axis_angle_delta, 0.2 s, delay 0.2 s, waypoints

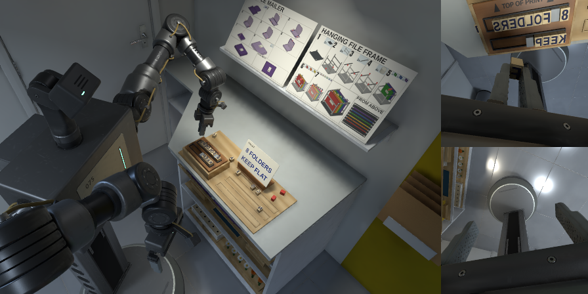R 371 -111 433, 0 0 -100, 0 -100 0, 110. L 204 535 206, -16 -11 -98, 57 -82 0, 15. Camera 598 -426 1223, -20 65 -73, 94 33 3

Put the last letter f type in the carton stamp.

right position: 0.0 0.1 0.0; rotation: 0.00 -0.06 -1.00 0.6
left position: -1.7 -1.3 -7.5; rotation: -0.05 0.04 1.00 22.8; gripper: 1.1
